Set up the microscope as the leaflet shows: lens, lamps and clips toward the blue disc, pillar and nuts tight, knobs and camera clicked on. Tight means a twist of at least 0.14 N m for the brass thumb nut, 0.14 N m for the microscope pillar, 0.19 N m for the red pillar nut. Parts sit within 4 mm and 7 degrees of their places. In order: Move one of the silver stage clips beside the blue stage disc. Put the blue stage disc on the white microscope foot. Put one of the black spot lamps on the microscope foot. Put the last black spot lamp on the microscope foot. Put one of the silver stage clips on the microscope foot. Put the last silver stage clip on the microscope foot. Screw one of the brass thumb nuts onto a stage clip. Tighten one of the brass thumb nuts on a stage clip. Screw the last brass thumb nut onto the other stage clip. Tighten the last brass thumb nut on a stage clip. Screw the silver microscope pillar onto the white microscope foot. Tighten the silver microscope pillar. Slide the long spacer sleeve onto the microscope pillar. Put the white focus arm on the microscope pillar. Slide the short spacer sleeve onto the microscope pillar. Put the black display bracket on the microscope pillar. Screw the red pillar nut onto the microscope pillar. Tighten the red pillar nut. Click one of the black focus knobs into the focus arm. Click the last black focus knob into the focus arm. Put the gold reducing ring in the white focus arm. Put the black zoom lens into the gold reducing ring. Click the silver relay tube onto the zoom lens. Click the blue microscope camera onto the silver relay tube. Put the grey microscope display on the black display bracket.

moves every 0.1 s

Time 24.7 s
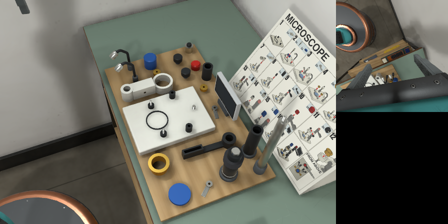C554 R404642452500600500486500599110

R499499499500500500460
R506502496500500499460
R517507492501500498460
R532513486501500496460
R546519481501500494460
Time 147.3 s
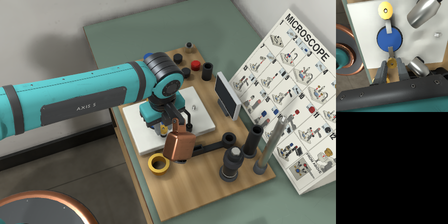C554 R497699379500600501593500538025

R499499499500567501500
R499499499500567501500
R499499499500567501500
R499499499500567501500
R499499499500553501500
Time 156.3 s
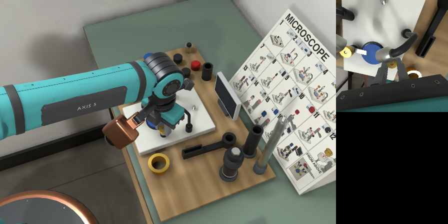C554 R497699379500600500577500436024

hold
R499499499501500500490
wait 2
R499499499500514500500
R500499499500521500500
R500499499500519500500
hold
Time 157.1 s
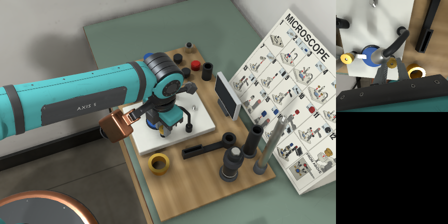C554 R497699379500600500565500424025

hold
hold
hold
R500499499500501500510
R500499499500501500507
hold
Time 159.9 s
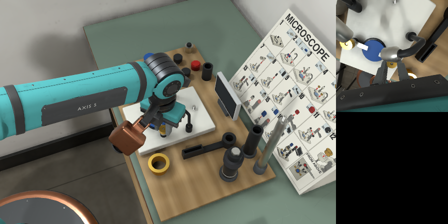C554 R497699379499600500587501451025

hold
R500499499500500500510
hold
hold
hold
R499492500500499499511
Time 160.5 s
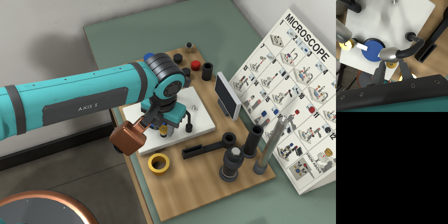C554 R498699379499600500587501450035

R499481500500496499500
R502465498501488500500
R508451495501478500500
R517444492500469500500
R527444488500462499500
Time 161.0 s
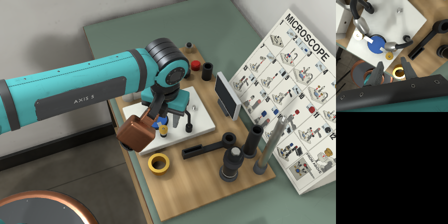C554 R500684378500600501596501471046

R537449485500459499500
R545456481500457499500
R550462479499456499500
R553466478499456499500
R554467477500456499500
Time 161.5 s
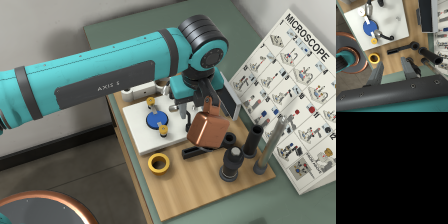C554 R519665371500600500594500534046

R554468477500456499500
R554468477500456499500
R554468477499456499500
R554468477499456499500
R554468477500456499500
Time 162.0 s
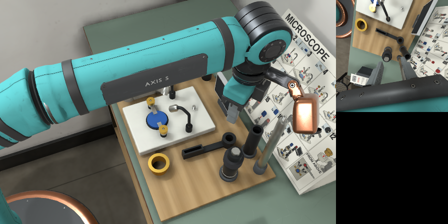C554 R543652361500600500553500585046

R553470478500456499500
R550474479500458499500
R540485483500464499500
R526499489500473499500
R512507494500483500500
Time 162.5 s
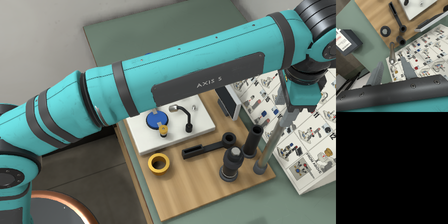C554 R562643353500600501497500600046

hold
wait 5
R499499500
hold
hold
R500510501500500500488
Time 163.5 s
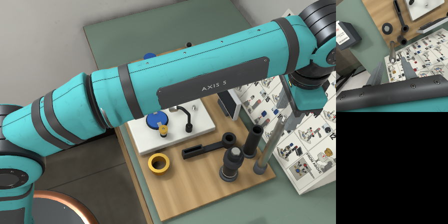C554 R564645353500600500490500600046

R500521502
R500531502
R500533501
R499530500
R499524499
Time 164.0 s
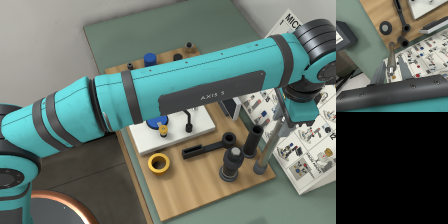C554 R564657354500600500490500599034

R499514499
R499506499
hold
hold
hold
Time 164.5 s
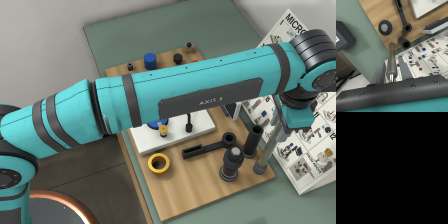C554 R564661354500600500490500600034

R499499500500499500466
hold
hold
R499499500500500500500
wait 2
R499487499
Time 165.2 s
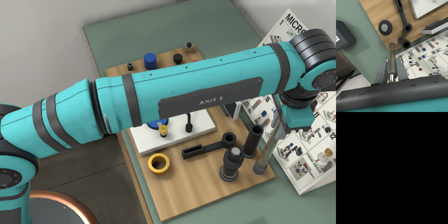C554 R564661354500600500489500599022

R499473499500499500500
R499454499500493500500
R499441500500485499500
R499434500500477499500
R497432501500471500500
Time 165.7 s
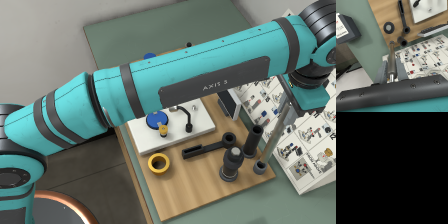C554 R564643354500600500475500597022

R493436506500463500500
R487444513500455500500
R479461522500449500500
R472480530500446500500
R466501537501445500500
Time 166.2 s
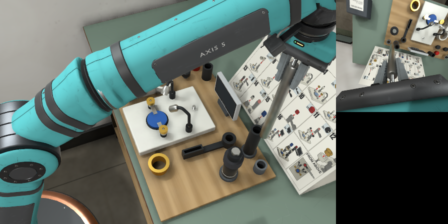C554 R558622360501600499420501560022

R462515541501445500500
R460524543501446500500
R460528544500447501500
R460530544500448501500
R460531543500449501500
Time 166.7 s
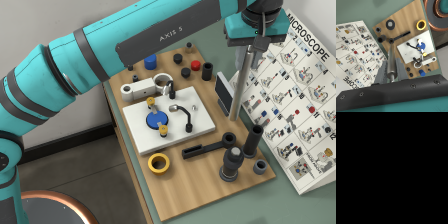C554 R542632379501600500402501482022

R460531543500449501500
R461531543500449501500
R463529541501451501500
R466526537501455501500
R472520528501465500500
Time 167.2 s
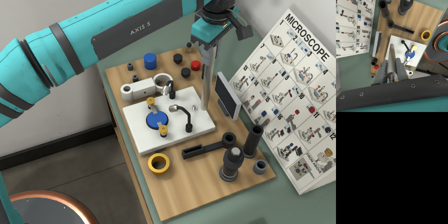C554 R525646397500600500440500420022

R480513520500476500500
R489507510500487500500
hold
R498499500
hold
hold
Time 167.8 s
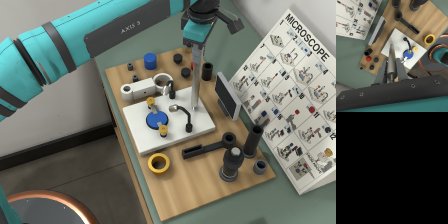C554 R520650403500600500459500409022

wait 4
R500498498
hold
hold
R499497499
hold
R499498499
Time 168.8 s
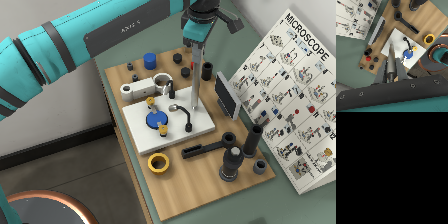C554 R521650403500600500459500409022

R499501498
R499502498
R499502498
R499502498
R499503499
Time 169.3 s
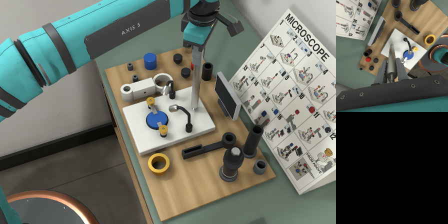C554 R521652402500600500459500409022

R499503499
hold
hold
hold
R499500499
R499502499500504500500
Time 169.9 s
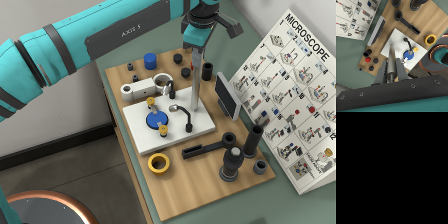C554 R521653402500600500459500409022

R499502499500522500500
R499500499500543500500
R499499498500559500500
R499499498500564500500
R499499499500566500500
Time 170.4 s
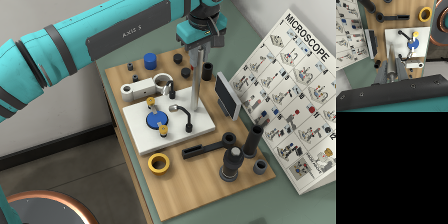C554 R521654402500600500414500449022

R499499499500566500500
R499499499500566500500
R499499499500566499500
R499499499500566499500
R499499499500566499500
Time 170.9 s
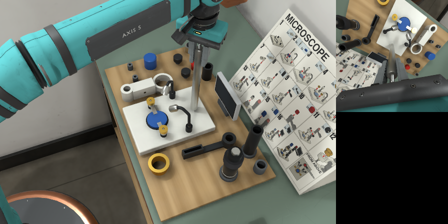C554 R521654402500600500411500545022

R499499499500566500500
R499499499500566500500
R499499499500566500500
R499499499500566500500
R499499499500566500500
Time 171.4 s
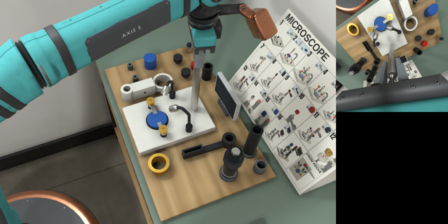C554 R521654402500600500489500599022

R499499499500566500500
R499499498500566500500
R499499498500566500500
R499499498500566500500
R499499498500566500500
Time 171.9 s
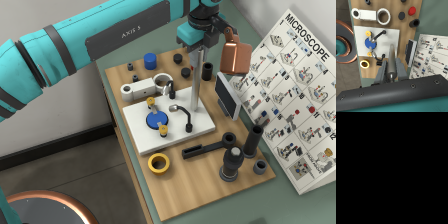C554 R521654403500600500584500555022

R499499498500566500500
R499499498500566500500
R499499498500566500500
R499499498500566500500
R499499498500565500500
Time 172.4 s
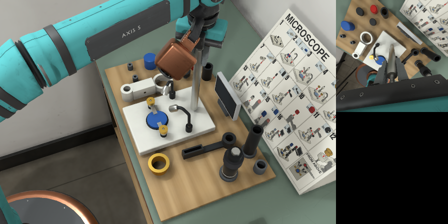C554 R521654403500600500591500459022

R499499498500548500500
R499499498500526500500
R499499498500509500500
hold
hold
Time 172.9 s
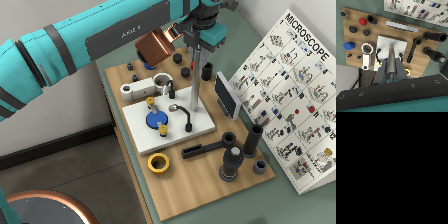C554 R521654403500600500573500431022

R498498498500497500510
R498499498500490500508
R498499499500472500500
R499499499500453500500
R499498499500440500500
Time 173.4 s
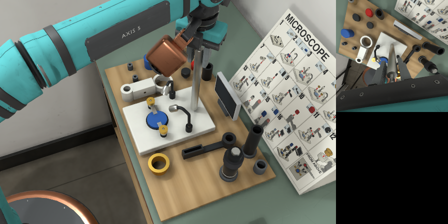C554 R520654402500600500593500462030

R499498499500435500500
R499498499500434499500
R499499499500433499500
R499499499500433499500
R499499499500433500500
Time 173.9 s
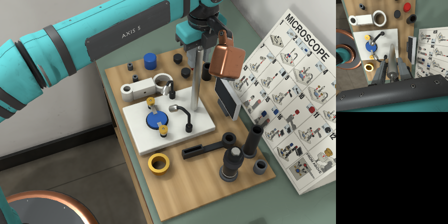C554 R520654402500600500581500558030

R499498499500434500500
R499498499500434499500
R499498498500434499500
R499499498501434499500
R499499499501434500500
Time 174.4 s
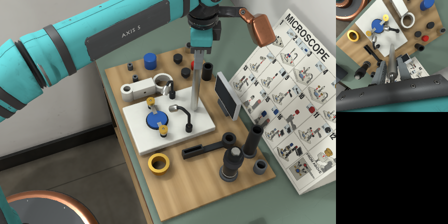C554 R520654402500600500505500600030

R499499499501434500500
R499498499500434500500
R499498499500433500500
R499498499500433500500
R499499499501434500500
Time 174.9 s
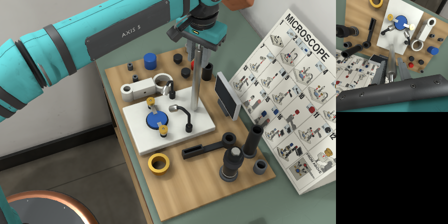C554 R520654403500600499413500549030

R500499498501434500500
R500499498501434500500
R499498499500434500500
R499498499500434500500
R499498499500434500500
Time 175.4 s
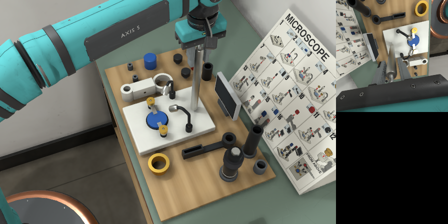C554 R520654402501600500412501453030

R499499499500433500500
R499499499500433500500
R499499499499434500500
R499498499499435500500
R499498499499450501500
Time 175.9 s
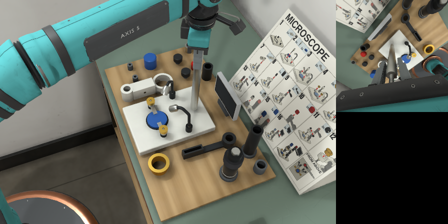C554 R520654402501600500492500400030

R499498499500471501484
R499499498500491500500
R499499498500502500500
R499499499500520500500
R499499499500541500500
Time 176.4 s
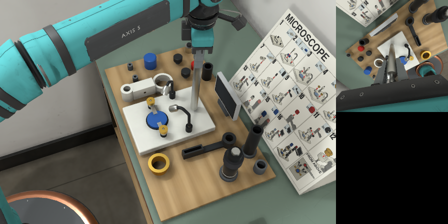C554 R520654402500600500501500400022

R499499499500557500490
R499499498500564500500
R499499498500566500500
R499499498500567500500
R499499498500567500500
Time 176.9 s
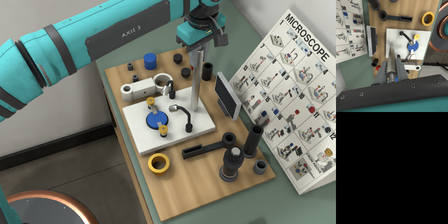C554 R520654403500600500415500447022

R499499498500567500500
R499499498500566500500
R499499498500566500500
R499499498500567500500
R498499498500567500500
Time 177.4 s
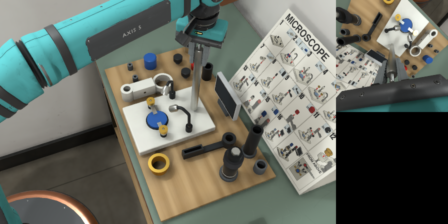C554 R521654403500600500410500544022

R498499498500567500500
R498499498500567500500
R498499498500567500500
R498499498500566500500
R498499498500566500500
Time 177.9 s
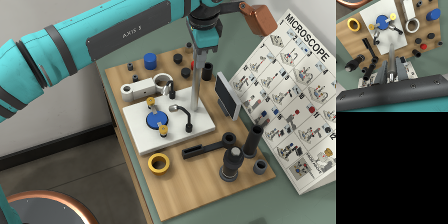C554 R521654402500600500479500598022

R498499498500567500500
R498499498500567500500
R498499499500567500500
R498499499500566500500
R498499499500566500500
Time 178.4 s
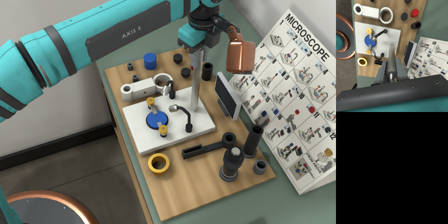C554 R521654402500600500578500562022

R498499499500567500500
R498499499500567500500
R498499499500567500500
R499499499500566500500
R499499499500566500500
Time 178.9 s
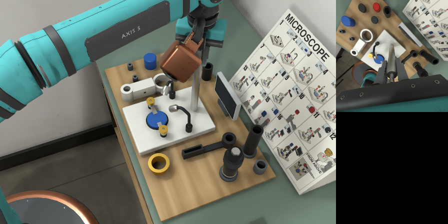C554 R520654402500600500594500467022

R499499499500556500500
R499499499500536500500
hold
hold
hold
hold
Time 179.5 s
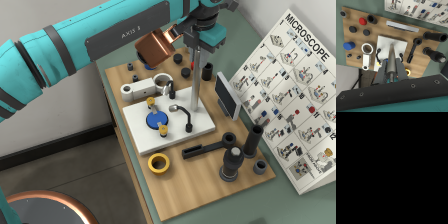C554 R520654402500600500573500431022

R499499499500497500510
R499499499500491500508
R499499499500472500500
R499499499500453500500
R499498499500440500500
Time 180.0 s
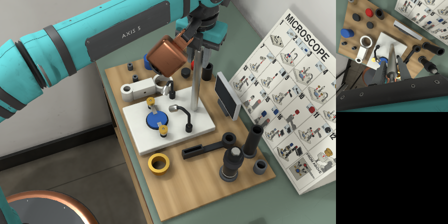C554 R520654402500600500593500463030

R499498499500435500500
R499498499500434500500
R499499499500433499500
R499499499500433499500
R499499498500434499500
